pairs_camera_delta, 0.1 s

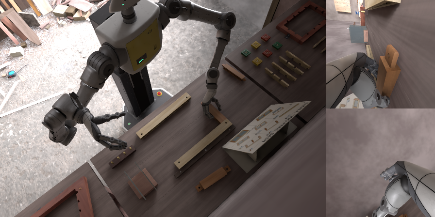R -148 72 897, 99 -4 14, 10 90 -42, 104, tips 9 -10 133, 25 112 135, 7 113 135, -11 113 131. L 314 25 1496, 54 80 27, 76 -60 25, 59, tips 12 -13 134, 25 -88 136, 6 -88 135, -11 -89 131. Base. Camera 1388, -8 -45 -89

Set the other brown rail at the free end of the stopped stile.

R: position x=+0 y=+0 z=+0 rotation rx=-0.1 ry=+0.0 rz=+0.0 | L: position x=-1 y=-4 z=-8 grip=-1 thumb thumb_x=+0 thumb_y=+0 thumb_z=+0 index index_x=+0 index_y=-1 index_z=+0 middle middle_x=+0 middle_y=+0 middle_z=+0 ring ring_x=+0 ring_y=+0 ring_z=+0
